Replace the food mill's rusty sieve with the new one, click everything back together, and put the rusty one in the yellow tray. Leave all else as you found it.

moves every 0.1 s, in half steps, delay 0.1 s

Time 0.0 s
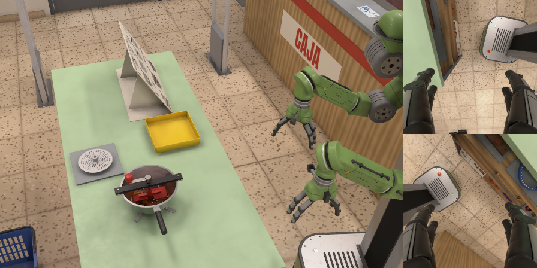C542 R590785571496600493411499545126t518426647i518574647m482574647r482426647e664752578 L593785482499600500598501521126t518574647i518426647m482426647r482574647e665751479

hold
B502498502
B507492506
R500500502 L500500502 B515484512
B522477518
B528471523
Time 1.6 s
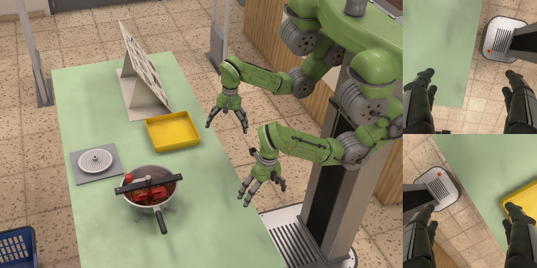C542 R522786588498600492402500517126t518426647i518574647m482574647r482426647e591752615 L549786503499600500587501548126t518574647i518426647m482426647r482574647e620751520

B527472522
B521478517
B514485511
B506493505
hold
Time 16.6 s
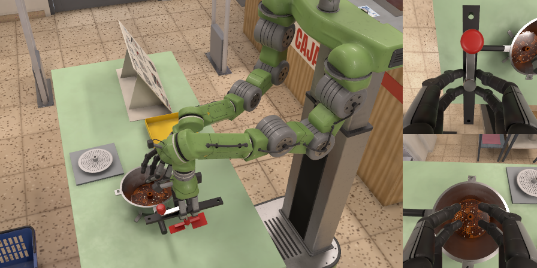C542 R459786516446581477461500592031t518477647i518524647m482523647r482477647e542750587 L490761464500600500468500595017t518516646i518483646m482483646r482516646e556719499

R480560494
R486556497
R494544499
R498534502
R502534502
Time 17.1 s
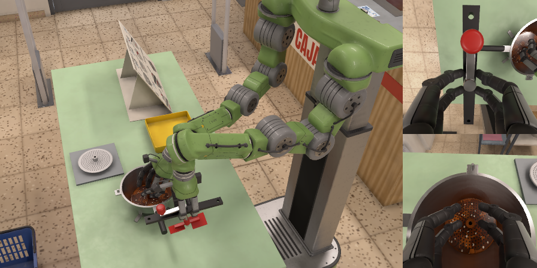C542 R455799514446581477461500592031t518477647i518524647m482523647r482477647e540753586 L490761464500600500468500595017t518516646i518483646m482483646r482516646e556719499

R502524502
hold
hold
R502500502
hold
Rt500505500i500494500m500495500r500505500
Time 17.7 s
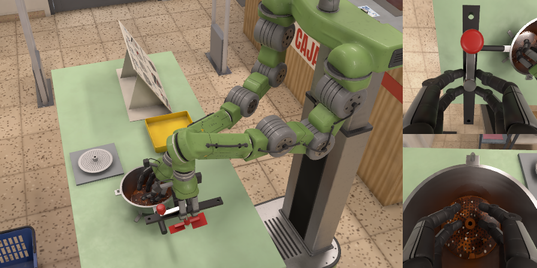C542 R455803514446581477461500592031t518477647i518524647m482523647r482477647e541755586 L490761464500600501468500595017t518516646i518483646m482483646r482516646e556719499

hold
Rt500505500i500494500m500495500r500505500
Rt500505500i500494500m500495500r500506500
Rt500505500m500495500r500505500
Rt500502499i500496499m500497499r500504499
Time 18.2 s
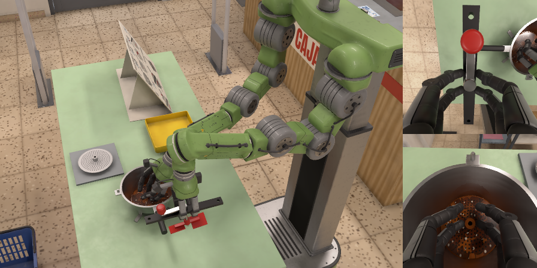C542 R455803514446581477461500592018t518483647i518517647m482518647r482482647e541755586 L490761464500600501468500595017t518516646i518483646m482483646r482516646e556719499

Rt500504498i500492497m500492497r500508497
Rt500507496i500487494m500486494r500514494
Rt500509496i500487494m500484493r500516493
Rt500506498
hold
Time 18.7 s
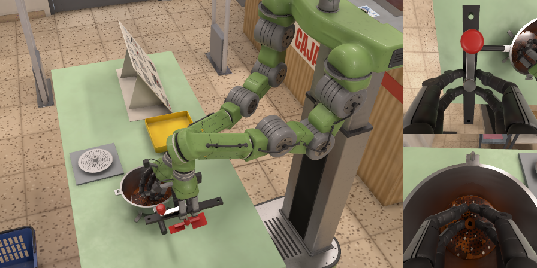C542 R455803514446581477461500592000t518492643i518504642m482515646r482485646e541755586 L490761464500600501468500595017t518516646i518483646m482483646r482516646e556719499

Rt500497502i500504502m500494499r500506498
Rt500495502i500507503m500497500r500503499
Rm500497499
Rt500501499i500498499m500490496r500510496
R502496504t500507497i500490495m500484493r500516493
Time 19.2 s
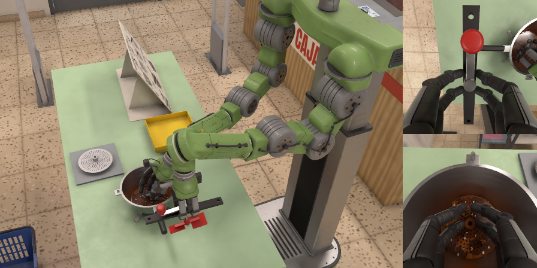C542 R455803514446581477461500592007t518487645i518510645m482516646r482484646e541755586 L490761464500600501468500595017t518516646i518483646m482483646r482516646e556719499

Lm500543471r500459473
Rm500485494
Rt500501500i500499500m500489496r500511496
Rt500495502i500507503m500497499r500504499
hold
Rt500498501i500503501m500495499r500507498
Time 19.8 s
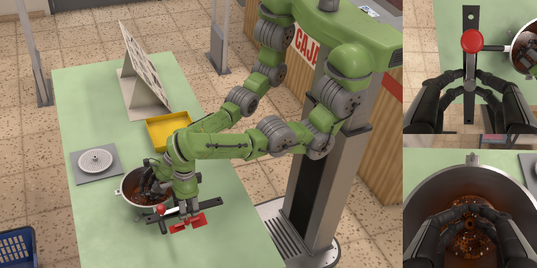C542 R455803515446581477461500592000t518490644i518506643m482515646r482484646e541755587 L490761464500600501468500595017t518516646i518483646m482483646r482516646e556719499

R500496502t500504498i500494497m500488496r500513495
R500482502t500507497i500489495m500484494r500516493
R502464502i500491496
R502446502i500495498m500485494
R502434502t500497501i500504502m500494498r500506498
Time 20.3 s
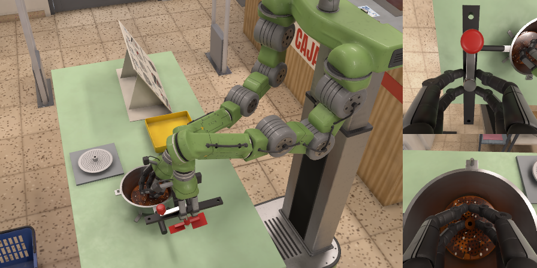C542 R455798515446581477461500592000t518491644i518504642m482515646r482485646e540753586 L490761464500600501468500595017t518516646i518483646m482483646r482516646e556719499

R504422502t500495502i500507503m500497499r500503499
R509418507
R528422521502506500500t500501500i500499500m500491497r500510497
R549430534502514500500t500507497i500490496m500485494r500516494
R572444550500520500500
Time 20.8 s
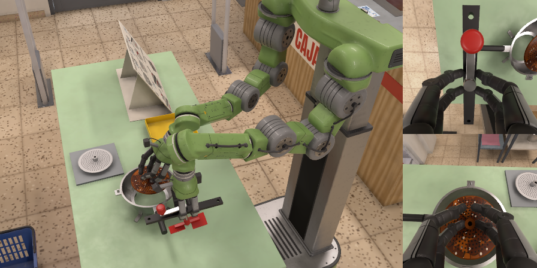C542 R458779516445581478462500593006t518487645i518509644m482516646r482484646e541748587 L490761464500600501468500595017t518516646i518483646m482483646r482516646e556719499

R589458560500522500500m500485494
R597464567502524500500t500501500i500499500m500489496r500511496
R597466567502526500500t500495502i500507502m500497499r500503499
R592470570502526498500i500507502
R588474574502528498500t500498501i500503501m500494498r500506498
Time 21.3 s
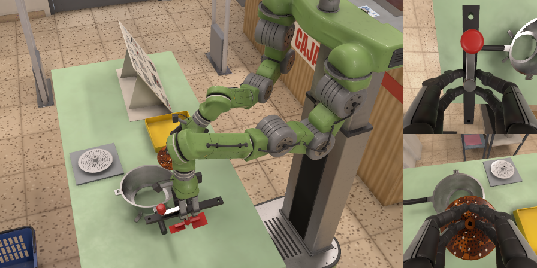C542 R483766534441580490484500599002t518489645i518507644m482516646r482484647e559747602 L490761464500600501468499595017t518516646i518483646m482483646r482516646e556719499

R577482585502532498500t500505498i500494498m500488496r500513495
R564492598502534498500t500508497i500490496m500485494r500516493
R539508608502536498500t500506497m500485494
R512522611502536498500
R484534611504534500500t500496501i500504501m500495498r500506498
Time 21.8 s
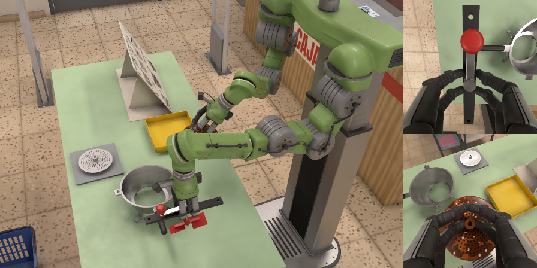C542 R499763557440580505510501599000t518492644i518504643m482515646r482485646e566750615 L490761464500600501468499595017t518516646i518483646m482483646r482516646e556719499

R465544605504532500500t500495502i500507502m500497499r500503499
R451550598502528500500i500506502m500497499
R442552593502526500500t500501500i500498500m500491497r500509497
R438554589502524500500t500507497i500490496m500485494r500516494
R438554587502522502500m500485494
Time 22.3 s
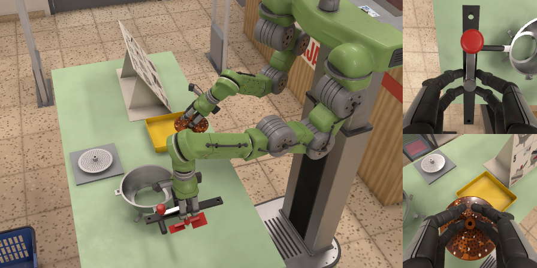C542 R488775585445580521536500593006t518488645i518509644m482516646r482485646e572756622 L490761464500600500468500595017t518516646i518483646m482483646r482516646e556719499

R438552587502522502500m500485494r500515494 L502496502
R443550583502522502500t500501500i500499500m500489496r500511496
R454540568502518502500t500495502i500507503m500497499r500503499
R466528547500512502500
R484514527500506502500t500498501i500503501m500494498r500506498
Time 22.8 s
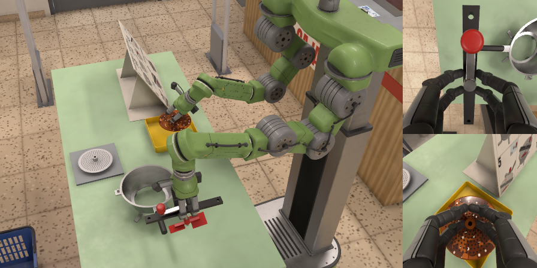C542 R472789607450580533554500584000t518490644i518505643m482515646r482485646e570762618 L490761464500600500468500595017t518516646i518483646m482483646r482516646e556719499

R497504510t500505498i500494497m500488495r500512495
R502500502t500507497i500489495m500484494r500516493
Ri500491496m500485494e483540492
Ri500495498r500515494
Rt500497501i500504502m500495498r500506498
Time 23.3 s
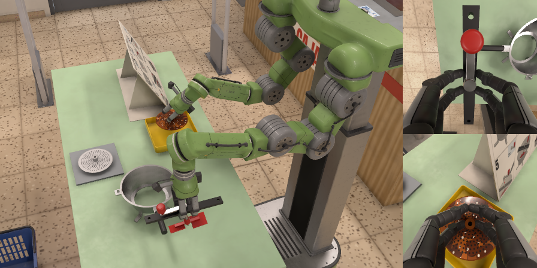C542 R470791610450580534556500583000t518491644i518504642m482515646r482485646e569764617 L490761464500600500468500595017t518516646i518483646m482483646r482516646e556719499

Rt500495502i500507503m500497500r500503499
Ri500506502m500497499r500504499
Rt500502499i500497498m500490496r500510496
Rt500508496i500490495m500484493r500516493
R502498500t500507497
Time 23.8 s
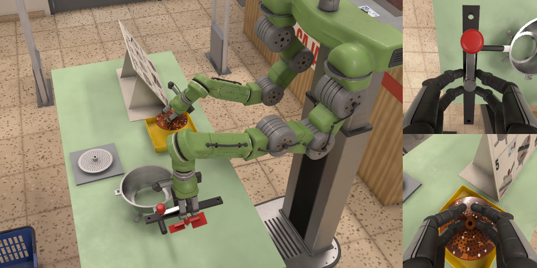C542 R470791610450580534556500583005t518488645i518509644m482516646r482485646e569765617 L490761464500600500468500595017t518516646i518483646m482483646r482516646e556719499

Rr500515494
R500512500t500496502i500505503m500496499r500505499
R498536502t500495502i500507503m500497499r500503499
R498550502
R500554500t500502499i500497499m500490497r500510496
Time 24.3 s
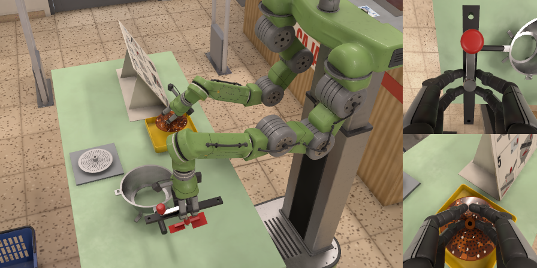C542 R469794610450580534556500583003t518489645i518507644m482516646r482485646e569766617 L490761464500600500468500595017t518516646i518483646m482483646r482516646e556719499

R500546500500500500500t500507497i500490495m500484494r500516493
R502534500t500507497m500485494
R504524500i500494497r500515494
R504522500t500501500i500499500m500490496r500511496
R502516502t500499501i500502501m500492497r500509497
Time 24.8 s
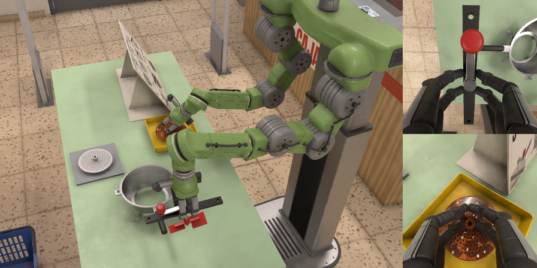C542 R469806610451580534557499582000t518491643i518504642m482515646r482485646e570769618 L490761464500600500468500595017t518516646i518483646m482483646r482516646e556719499

Rt500493502i500509503m500499499r500502499
Rt500488503i500516504m500506501r500494501
R502500500t500488502i500516503m500507501r500492501
Rm500508501r500492501
Rm500504500r500496500
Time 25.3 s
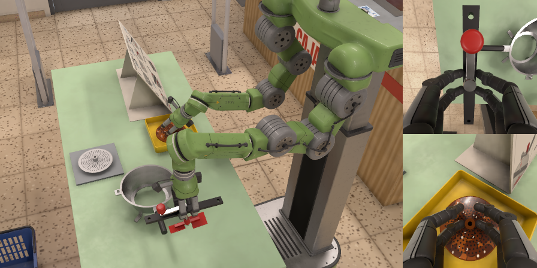C542 R469808610450580534556500583021t518480646i518518646m482519646r482481646e571769618 L490761464500600500468500595017t518516646i518483646m482483646r482516646e556719499

Rr500497500
hold
Rr500499500
Rr500501500
Rr500501500
hold
Rt500499500i500501500r500499500
R502484502r500499500
R502460502
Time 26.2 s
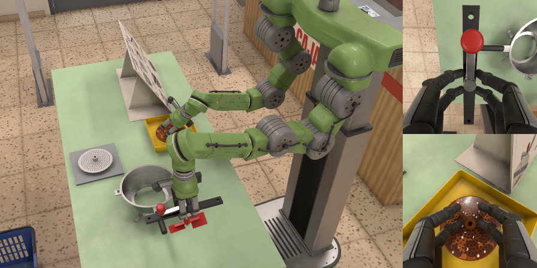C542 R469808610451580534556500583030t518477646i518523646m482523646r482477646e571769618 L490761464500600500468500595017t518516646i518483646m482483646r482516646e556719499

R498440500
R494428496
R475432484500494500500
R451450466500484498500
R426470451500476498500
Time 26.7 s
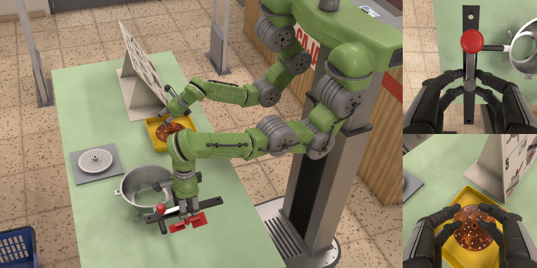C542 R465792607449580532553500585031t518476646i518524646m482523646r482476646e566766616 L490761464500600500468500595017t518516646i518483646m482483646r482516646e556719499

R411484440500472500500
R403492435498470500500
R403496433498470500500 Li500544471r500459474
R403494433498470502500
R403494433498468502500
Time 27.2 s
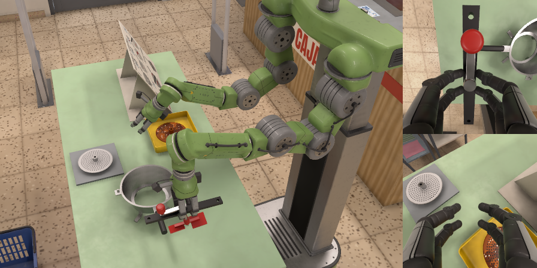C542 R439789589444581519530499595031t518476646i518524646m482523646r482476646e544762607 L490761464500600500468500595017t518516646i518483646m482483646r482516646e556719499

R403494435498468502500
R403494435498468502500
R405494436498468502500
R407494438498470502500
R422496449498476502500
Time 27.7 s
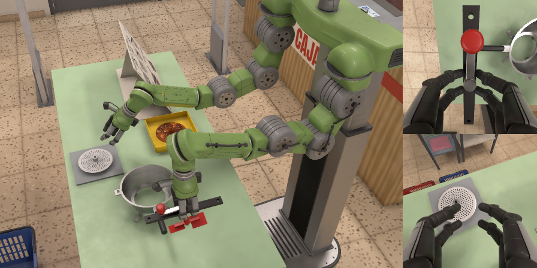C542 R412788571442581502501498600031t518476646i518524646m482523646r482476646e521753598 L490761464500600500468500595017t518516646i518483646m482483646r482516646e556719499

R445496463496482502500
R470496479496488502500
R491496493
hold
hold
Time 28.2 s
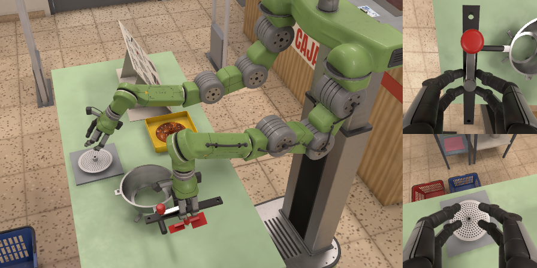C542 R401787563442581494490500599031t518476646i518524646m482523646r482476646e509745594 L490761464500600500468500595017t518516646i518483646m482483646r482516646e556719499

hold
hold
R502500500
R502502500
hold
